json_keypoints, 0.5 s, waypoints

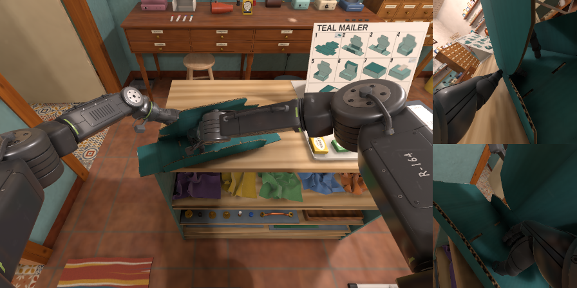R 556 63 845, 2 1 -100, 84 54 2, 42, tips 12 14 104, 17 69 106, 3 68 105, -10 69 102, -23 71 92. L 632 139 837, 4 -13 -99, -31 94 -14, 25, tips 45 -88 62, 23 -122 80, 3 -129 85, -15 -121 82, -33 -103 73. Base. Head 0 50. Camera 130 0 1376, 64 0 -77, 0 -100 0
{"right": {"points": [554.0, 62.1, 965.0, 529.8, 46.4, 844.5, 581.9, 80.0, 845.6], "thumb": [12.4, 13.8, 104.1], "index": [17.2, 68.6, 105.5], "middle": [3.2, 68.1, 105.2], "ring": [-10.4, 69.5, 101.8], "little": [-23.4, 70.6, 92.0]}, "left": {"points": [627.7, 154.7, 956.2, 625.4, 159.6, 834.2, 639.5, 117.5, 840.5], "thumb": [44.6, -87.8, 62.1], "index": [22.8, -122.1, 79.8], "middle": [3.3, -128.6, 85.2], "ring": [-14.5, -121.3, 82.2], "little": [-33.4, -102.6, 72.7]}, "base": [0.0, 0.0, 0.000], "head": [-0.001, 0.872]}

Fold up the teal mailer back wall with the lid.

{"right": {"points": [544.2, 59.0, 956.2, 522.2, 44.8, 835.2, 573.3, 77.6, 837.3], "thumb": [18.4, 14.4, 105.5], "index": [17.2, 68.8, 105.5], "middle": [3.1, 68.1, 105.7], "ring": [-10.4, 69.4, 101.7], "little": [-23.6, 70.8, 92.0]}, "left": {"points": [618.7, 151.9, 948.1, 616.6, 159.0, 825.9, 631.6, 113.5, 832.6], "thumb": [52.4, -84.1, 62.3], "index": [22.8, -122.3, 79.7], "little": [-34.2, -103.9, 70.5]}, "base": [0.1, 0.0, 0.000]}
